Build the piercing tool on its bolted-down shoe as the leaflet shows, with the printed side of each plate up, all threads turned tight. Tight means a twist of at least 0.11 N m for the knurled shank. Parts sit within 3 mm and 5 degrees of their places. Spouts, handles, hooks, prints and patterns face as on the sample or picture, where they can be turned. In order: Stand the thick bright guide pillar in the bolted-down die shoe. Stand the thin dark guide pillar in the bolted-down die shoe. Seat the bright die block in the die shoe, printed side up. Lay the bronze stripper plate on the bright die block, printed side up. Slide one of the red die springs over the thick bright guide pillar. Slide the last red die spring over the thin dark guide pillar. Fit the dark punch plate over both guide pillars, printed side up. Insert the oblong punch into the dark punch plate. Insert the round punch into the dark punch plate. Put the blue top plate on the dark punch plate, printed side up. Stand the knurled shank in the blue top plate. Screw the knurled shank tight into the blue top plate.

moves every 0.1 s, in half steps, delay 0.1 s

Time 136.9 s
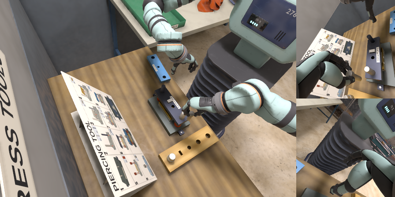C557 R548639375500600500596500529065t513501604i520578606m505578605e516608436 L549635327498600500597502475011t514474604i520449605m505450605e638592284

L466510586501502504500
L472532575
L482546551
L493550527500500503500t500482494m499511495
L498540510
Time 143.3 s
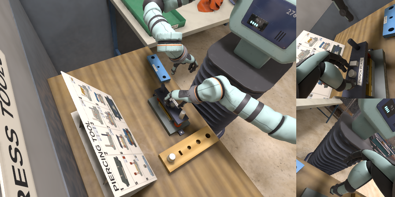C557 R548639375500600500596500529065t513501604i520578606m505578605e516608436 L541657346498600500596502474033t513482604i521433605m505440605e625609297

L500480500499500496500i499506500
Li499509500
hold
hold
hold
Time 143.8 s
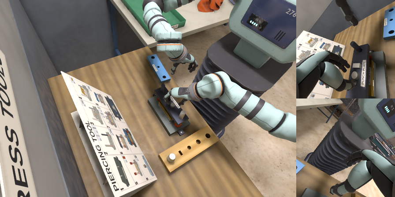C557 R548639376500600500596500529065t513501604i520578606m505578605e516608436 L541654347500600500597500474030t513482604i520439606m505440605e623606297

Lt507497501i500495500m500498500
Lt527484497i501480499m500487502
Lt541467486i502460491m500463500
Lt536453471i502453482m499447490
Lt512448463i501465481m498451482
Lt492459470m499472485
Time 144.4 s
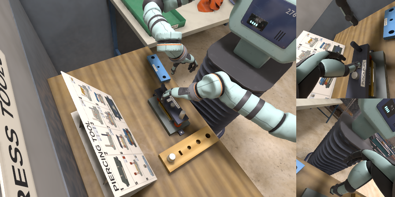C557 R548639376500600500596500529065t513501604i520578606m505578605e516608436 L541654347500600500597500474038t554453593i522401599m505404606e623606297

Lt491478482i500493494m499489492
Lt492492494i498502503m500500499
Lt496507505i493524517m499527513
Lt493520511i491552522m500565508
Lt485531510i495566514m501579477
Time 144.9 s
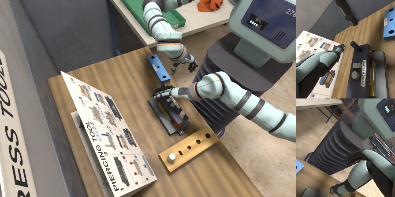C557 R548639376500600500596500529065t513501604i520578606m505578605e516608436 L541654346500600500597500474016t548415564i520390592m504384597e623606297

Lt475538500i499552503m502556459
Lt477531495i501528497
hold
Lt494507498i500505499m500501495
Lt498503499
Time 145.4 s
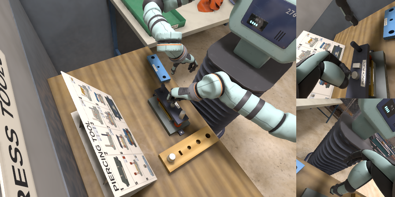C557 R548639375500600500596500529065t513501604i520578606m505578605e516608436 L541654346500600500597500474000t521460570i514457606m505463565e623606297

L501500501t499501499
L501506501t499501499
L500508503i500499500
L500508503t499500499
L501508501
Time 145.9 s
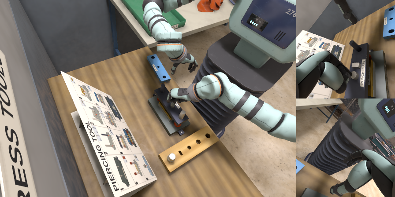C557 R548639375500600500596500529065t513501604i520578606m505578605e516608436 L541656347500600500597500474000t519463568i515461604m505463563e623606297

L501508501i500499500
L501508501i500499500
L503508500i500499500
L503508500i500499500
L504512499i500499500
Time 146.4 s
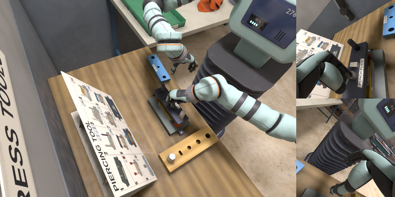C557 R548639376500600500596500529065t513501604i520578606m505578605e516608436 L540658347500600500597500474000t518463568i515463603m505463563e623608298

L504516499
L504520499500500500500i499497501
L507524499t500499500i499496502
L507524499i499495502
Li499494502
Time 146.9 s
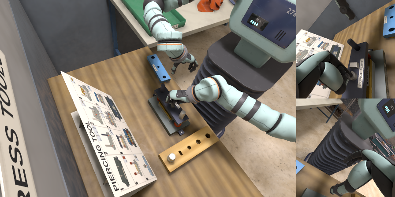C557 R548639376500600500596500529065t513501604i520578606m505578605e516608435 L540659347499600501597501474000t518464568i515465603m505463563e623609298

Li498493502
Li498490503
L507516499i498489504
L503488500i498488504
L499458501i498490503
L497438503i499497501
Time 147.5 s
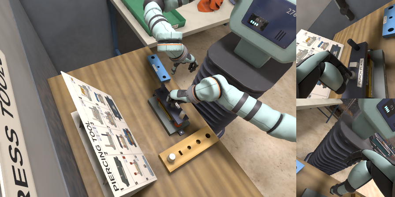C557 R548639376500600500596500529065t513501604i520578606m505578605e516608435 L541658347500600500597500474000t518463568i514458605m505463563e623608298

L501440504i501504499
L506454503i501505499
L504468501i501504499
hold
hold
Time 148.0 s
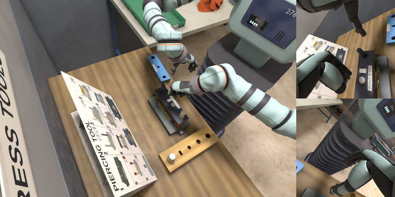C557 R548639376500600500596500529065t513501604i520578606m505578605e516608436 L540645347500600500597500474000t518463568i514458605m505463563e621600296

hold
hold
R497506514t500498500i500502500m500501500 L509492486
R491518531500498500500 L516488468
R482530548500496500500t500499500 L523484447
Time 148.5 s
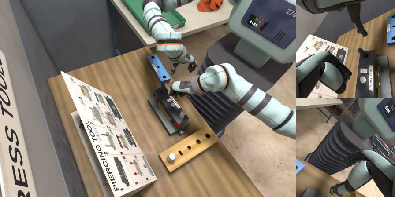C557 R547640377500600500596500529066t513500604i520578606m505578605e516609437 L540644346500600500597500474000t518463568i515459605m505463563e622600295

R475540563500494500500m500501500 L531482428
R472546572500494500500 L535480419
R471550573501494501500e519522571 L537478414
R469552574501494501500 L537480411
R469552574501494501500 L535480413
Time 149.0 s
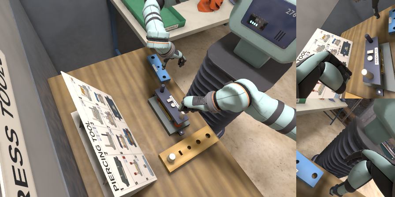C557 R540652394500600500594500534068t513499604i520580606m506579605e519613454 L548640326500600500596500474000t518463568i515459605m505463563e636595286

R471552570 L535484416
R474552565500496500500 L532490418
R479548553500494500500 L528498431
R484540541 L522504445
R491530525 L516510465
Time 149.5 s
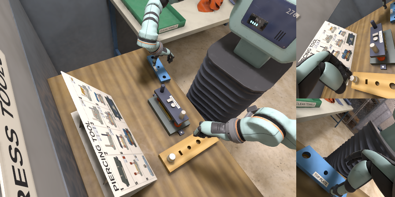C557 R532667412501600499592499538068t513499604i520580606m506580605e526618470 L557637303500600500596501474000t518463568i515459605m505463563e651590281

R497520511e504504504 L509512483
R500510506 L504508496
L503502500
hold
hold
